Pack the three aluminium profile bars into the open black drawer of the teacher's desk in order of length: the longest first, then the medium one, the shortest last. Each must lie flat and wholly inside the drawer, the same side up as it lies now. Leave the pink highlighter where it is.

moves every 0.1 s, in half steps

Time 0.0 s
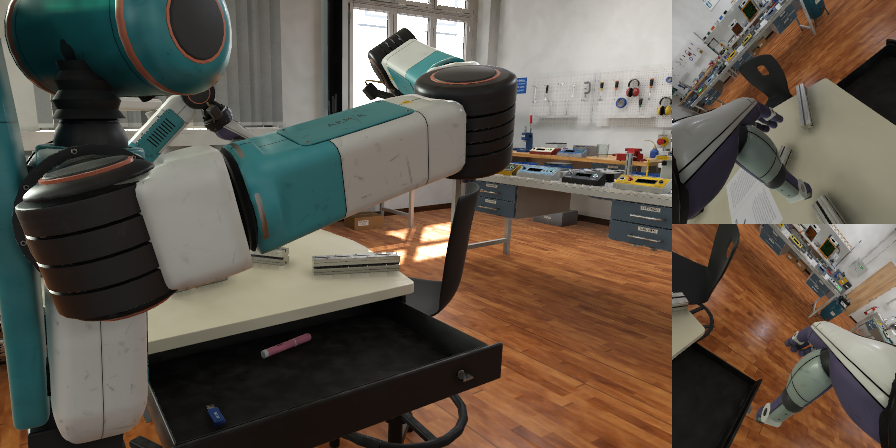C512 R545526471500600500586500551093t515490622i521603619m504605623r487605619l472601598e532500378 L452534531500600500414500450093t515510622i521397619m504395623r487394619l472398598e375542501

hold
R499494498 L499496498
R499484498e498476497 L499486498e503490501
R497472499e494458494 L499472498e503476501
R499460498e492448495 L497460499e502464499
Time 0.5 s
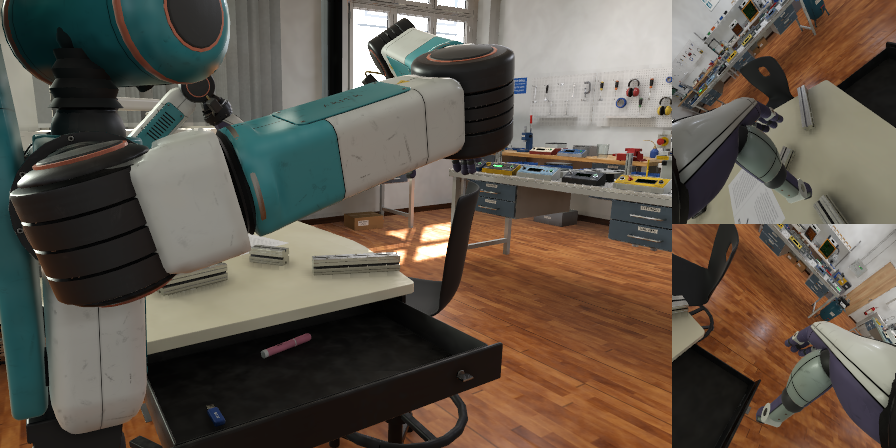C512 R545521471500600500586500551093t515490622i521603619m504605623r487605619l472601598e532496378 L452529531500600500414500449093t515510622i521397619m504395623r487394619l472398598e376540501

R499452498e491444496 L499452498e500454500
R500446500e491442496 L500446500e498448501
R499452498e492446498 L500450500e498452501
R499460498e493454497 L500460500e499460498
R500462500e494456499 L500462500e499462498
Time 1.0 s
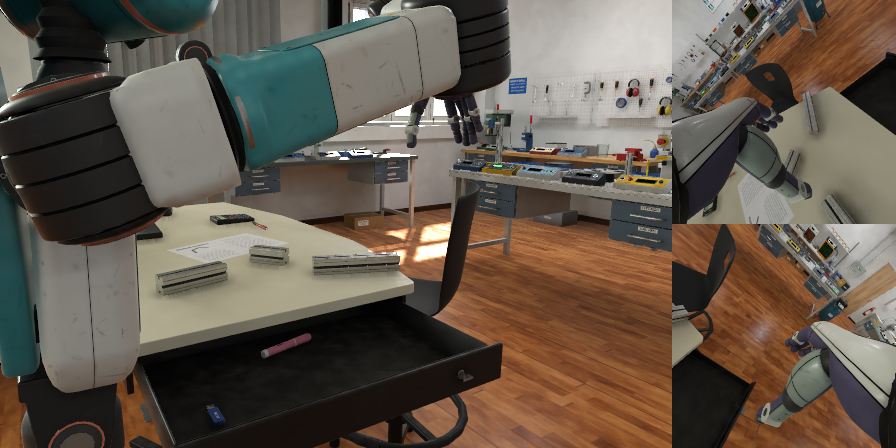C512 R545508470500600500586500551093t515490622i521603619m504605623r487605619l472601598e529481377 L452516531500600500414500450093t515510622i521397619m504395623r487394619l472398598e376526501

R500460500e494456499 L500460500e499460498
R500458500e494454499 L499458498e499460498
R499460498e496454498 L499458498e499460498
R499456498e496452498 L500458500e499458498
R500454500e494450499 L500454500e499456498
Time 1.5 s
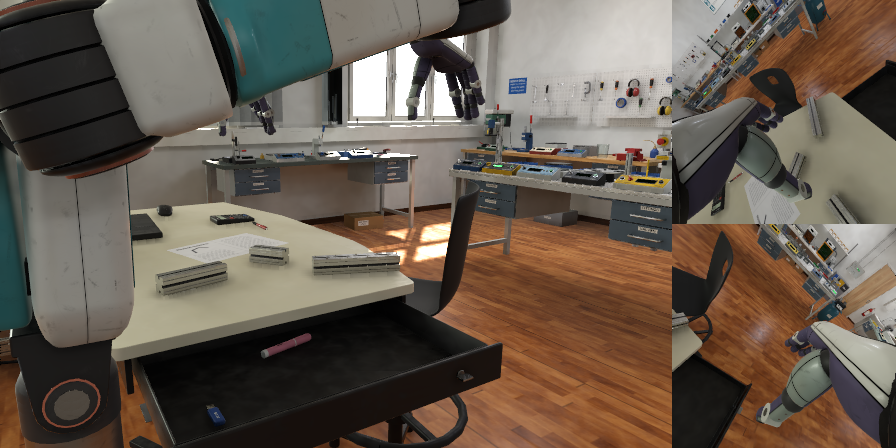C512 R545496471500600500586500551093t515490622i521603619m504605623r487605619l472601598e528468377 L452505531500600500414500449093t515510622i521397619m504395623r487394619l472398598e375515501

R500454500e494450499 L499454498e500456500
R500458500e496454498 L499458498e500458500
R500462500e497456499 L502462499e499462498
R500468500e499458498 L502466499e501468497
R499478498e501468497 L499478498e502480496
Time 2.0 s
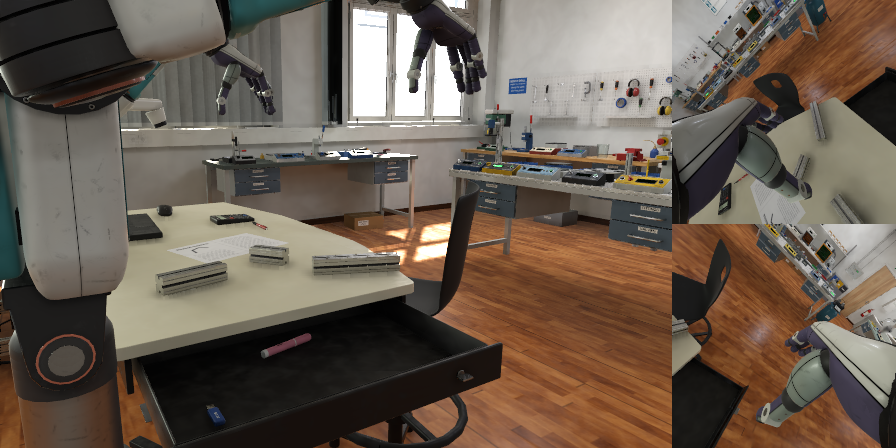C512 R545487471500600500586500551093t515490622i521603619m504605623r487605619l472601598e527455376 L452495531500600500414500449093t515510622i521397619m504395623r487394619l472398598e376503501

R499490498e501484497 L499490498e502494499
Re499494498
hold
hold
hold
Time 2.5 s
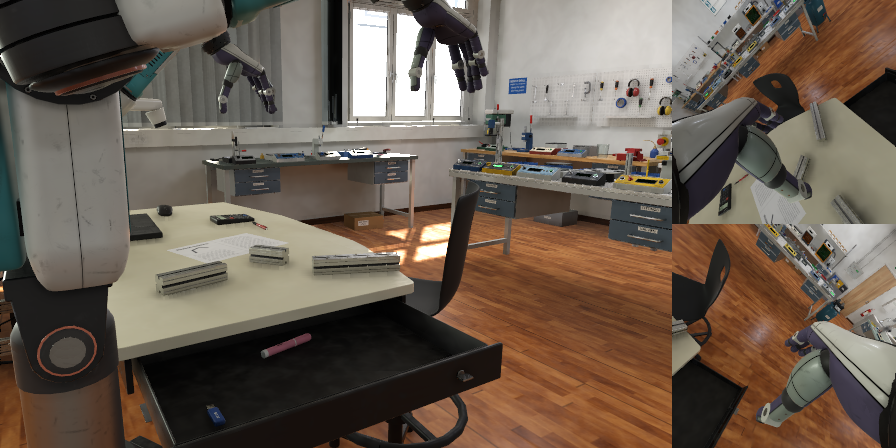C512 R546486471500600500586500550093t515490622i521603619m504605623r487605619l472601598e527453376 L453494531500600500414500450093t515510622i521397619m504395623r487394619l472398598e376503500

R495496496 L508514502500494500500t500499500i500501500m500501500r500501500l500501500
R497498499 L522534510499486498500t500495500i500504501m500505500r500505500l500503502
R502500503 L541556517496478498500t500492500i500507502m500508500r500508500l500505503
L550568521496472498500t500490500i500509503m500510500r500510500l500507504
R497498499 L552574520498468497500t500489500m500511500r500510500l500507503
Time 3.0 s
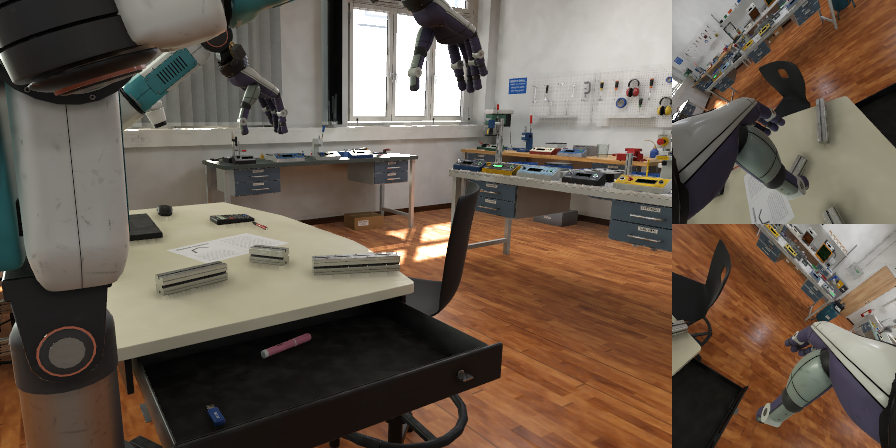C512 R546486471500600500586500551093t515490622i521603619m504605623r487605619l472601598e527453376 L461506534501600498423499437083t515502622i521404621m504403623r488403620l472404601e378506500

L554574519497466495500t500495500i500506501m500505500r500504500l500503502
L560576522497466495500t500496500m500505500r500504500l501503501
R504500500 L562576520498466497500t500497500i500503501m500503500r500504500l500501501
L558574518500466496500i500503501l500502501
L557572519499466494500t500499500i500504501m500501500l500502501
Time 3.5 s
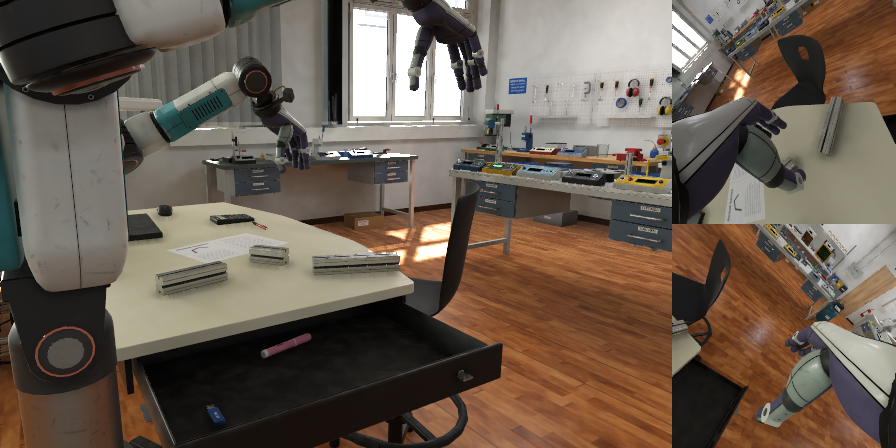C512 R545486471500600500586500550093t515490622i521603619m504605623r487605619l472601598e527453376 L478529540506600496450500414067t515494622i521411623m504411623r488411620l472409604e389514500

L554572519499464494500t500494500i500506501m500501500
L554574519500464496500t500499500i499500500
L554574519500466496500t500497500i500501500m500502500
R499498498 L554574519500466493500t500502500i500497500m500500499
L554574519501466494500m500499500
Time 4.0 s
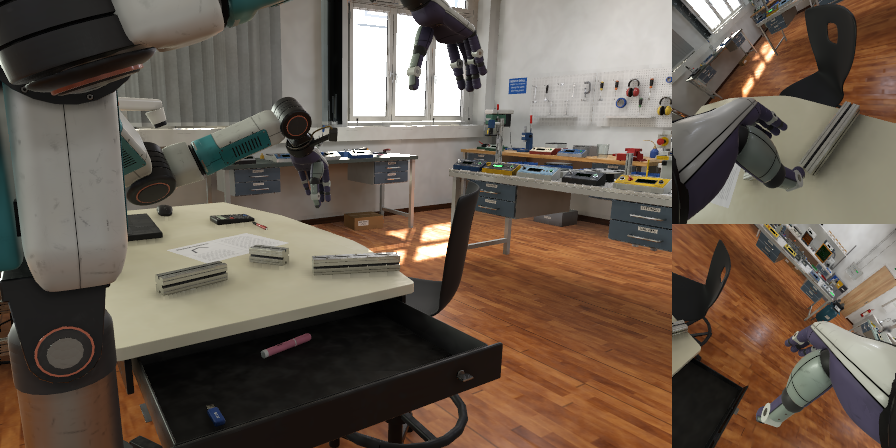C512 R545486471500600500586500551093t515490622i521603619m504605623r487605619l472601598e527452376 L493549546512599497481500402063t515491622i521413623m504412622r488412620l472411604e407527495

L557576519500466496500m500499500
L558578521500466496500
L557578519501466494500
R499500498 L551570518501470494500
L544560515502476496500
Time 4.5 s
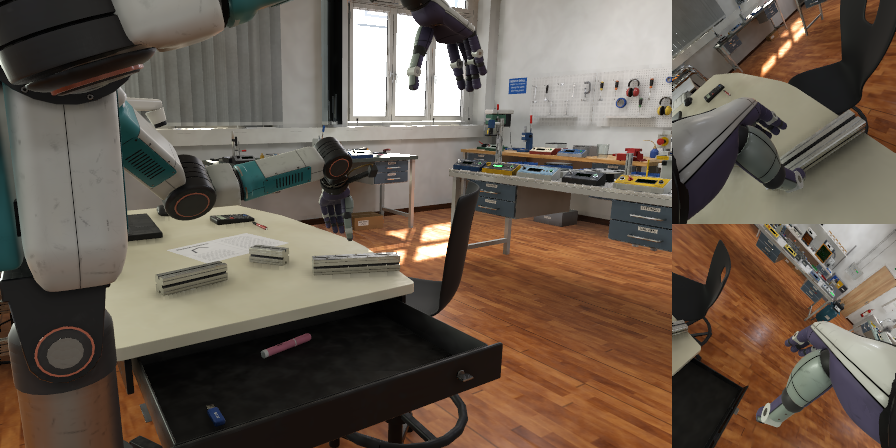C512 R545486471500600500586500551093t515490622i521603619m504605623r487605619l472601598e527452376 L509570551516599501510500401066t515493622i521412623m504412623r488412620l472411604e428532488

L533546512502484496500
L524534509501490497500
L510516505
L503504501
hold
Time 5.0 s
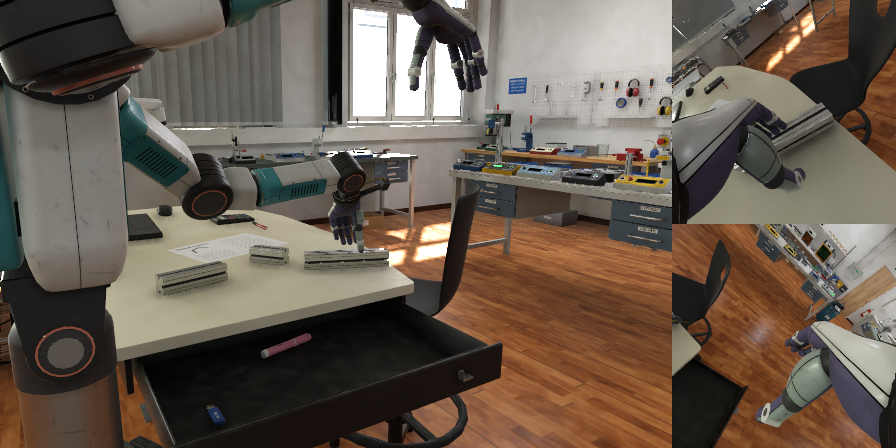C512 R545486471500600500586500551093t515490622i521603619m504605623r487605619l472601598e527453376 L514576553518598503517500401066t515493622i521412623m504412623r488412620l472411604e437531484

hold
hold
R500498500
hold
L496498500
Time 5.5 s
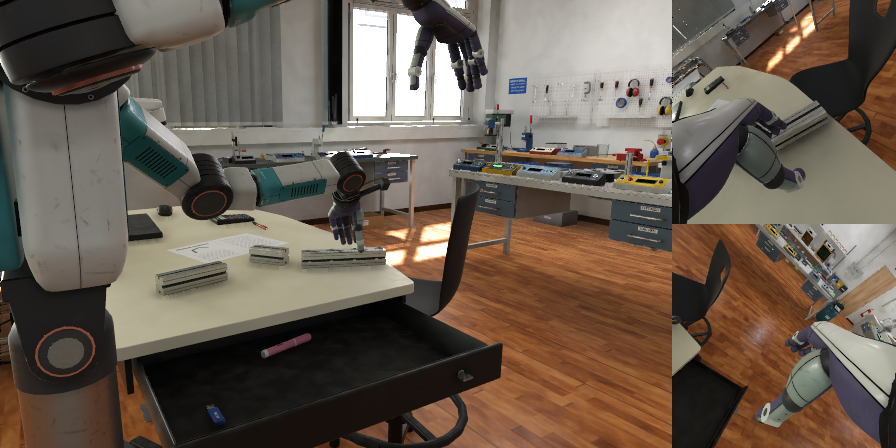C512 R545486471500600500586500551093t515490622i521603619m504605623r487605619l472601598e527452376 L514576553518598503517500401066t515493622i521412623m504412623r488412620l472411604e437531485

hold
hold
hold
L490490518501500494500
L478482540503502486500
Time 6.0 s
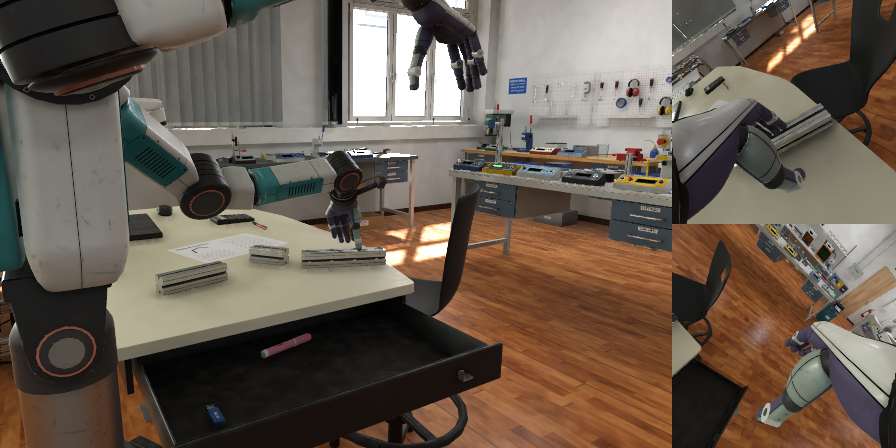C512 R545486471500600500586500551093t515490622i521603619m504605623r487605619l472601598e527452376 L512575555519598503517500401066t515493622i521412623m504412623r488412620l472411604e436531485

L472482557505502481500
L472490562504502479500
L480506548501502483500
L486522527501502490500
L495518510
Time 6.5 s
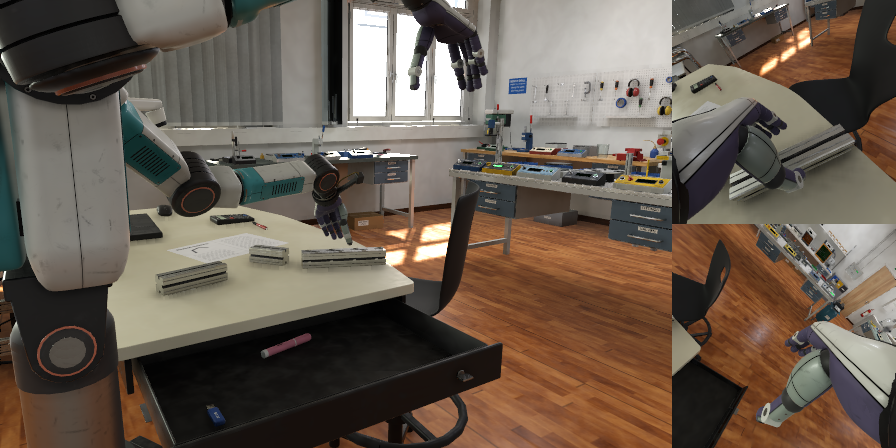C512 R546486471500600500586500551093t515490622i521603619m504605623r487605619l472601598e527452376 L507576569534594505515500401066t515493622i521412623m504412623r488412620l472411604e430531489

hold
hold
hold
R499500503 L498500501
R500500504 L497500502
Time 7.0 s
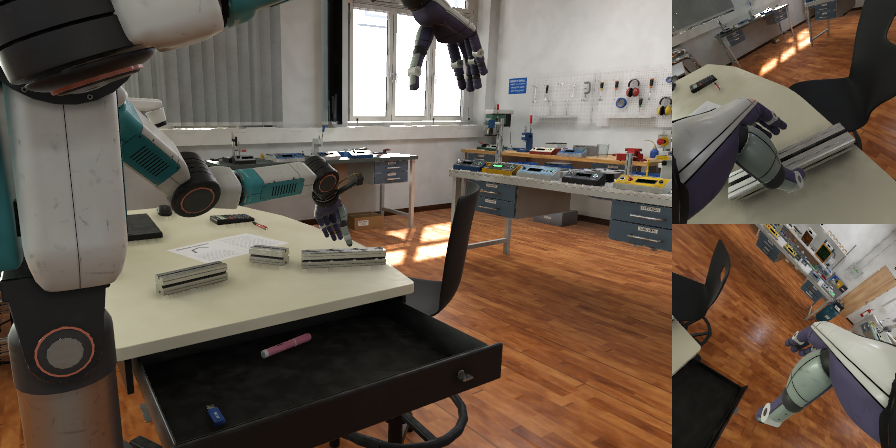C512 R545486471500600500586500551093t515490622i521603619m504605623r487605619l472601598e527452376 L507576568534594505515500401066t515493622i521412623m504412623r488412620l472411604e430531488

L498510501t500496500i500503500m500504500r500503500l500503501
L499534498t500493500i500506500m500507500r500506500l500506502
L501548497t500490500i500509500m500510500r500509500l500509502
L501548497t500491500i500510500m500510500r500510500l500510502
L501534497i500511500m500511500r500511500l500510502
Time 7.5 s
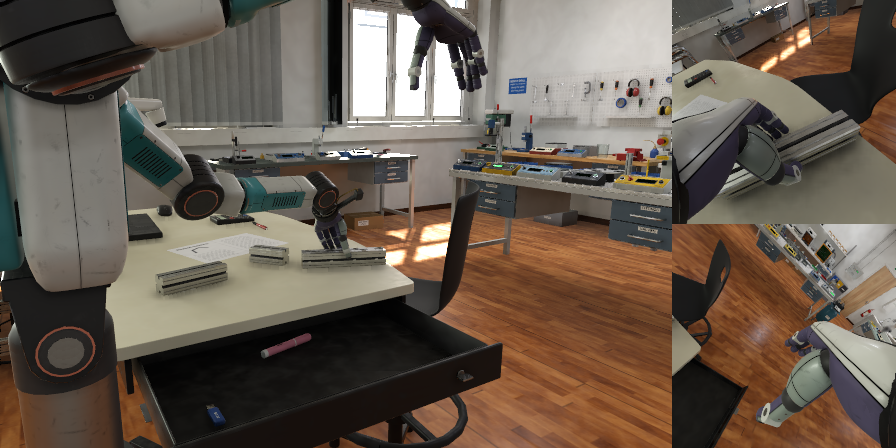C512 R545486471500600500586500551093t515490622i521603619m504605623r487605619l472601598e527452376 L507586568534594505515500401044t515482622i521423623m504424623r488422620l472422607e432532487

Lt500496500i500511500m500511500r500511500l500507501
Lt500496500i500506500m500505500r500506500l501508501
L500498500t500505500i500501500m500500499r500505500l501506500
Lt501493498i500504499m500501499r500502499
Lt501482495i500509498m500505498r500503499l500497500
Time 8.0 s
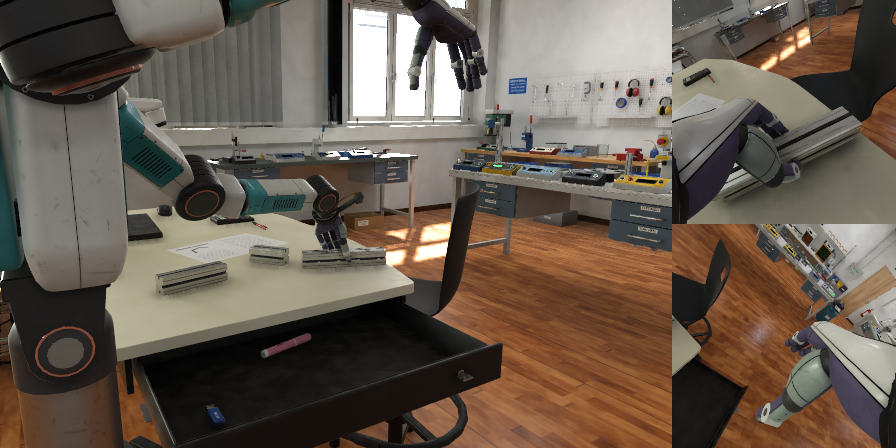C512 R545486471500600500586500551093t515490622i521603619m504605623r487605619l472601598e527452376 L507587568534594505515500401037t516482622i521430623m504429622r487430620l473431608e433532486

Lt502477493i500513497m500507498r500505499l500501500
Lr500504499l500501500
Lt501476493i499517497m500509498r500505499l500499500
Ll499500500
Ll500499500
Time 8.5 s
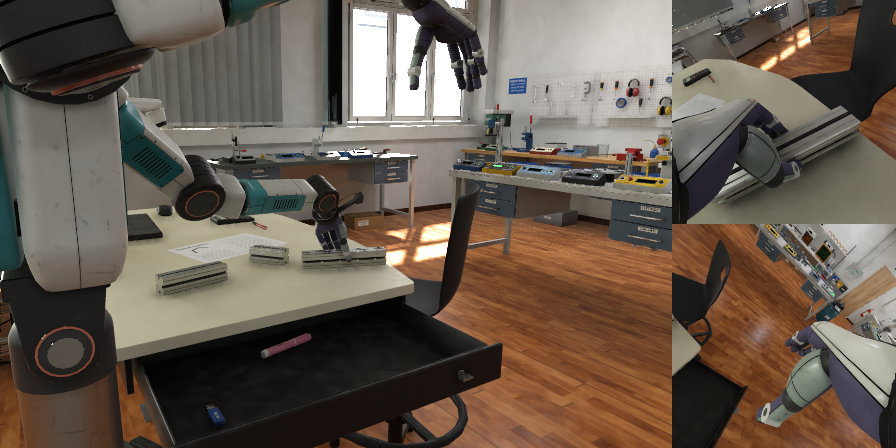C512 R545486471500600500586500551093t515490622i521603619m504605623r487605619l472601598e527452376 L507587568534594505515500401034t516481622i520432623m504432622r487432619l472430608e433532486

Li500515496
L500496500
hold
hold
L500476493
L503456482e475504509
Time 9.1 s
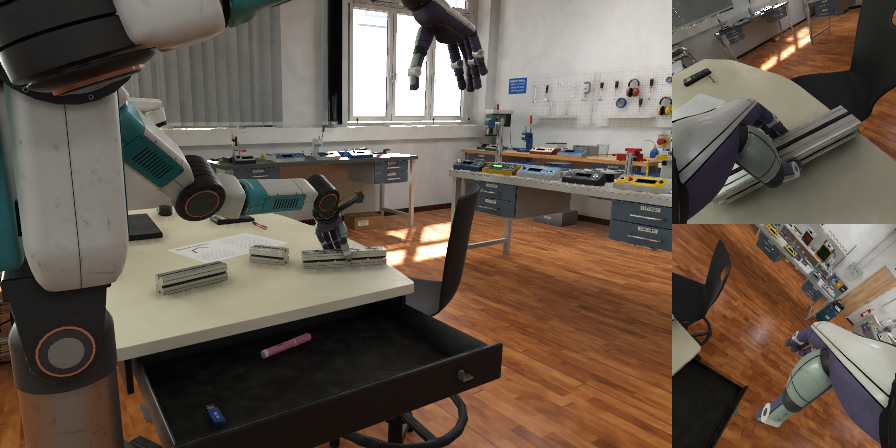C512 R546486471500600500586500551093t515490622i521603619m504605623r487605619l472601598e527452376 L507586568534594505515500401034t516481622i521432623m504432622r487432619l472429608e432532486

L507452454500496500500
L513458422500492500500
R499498498 L518472404500490500500
R502500496 L523488396500490500500
L525498395500490500500
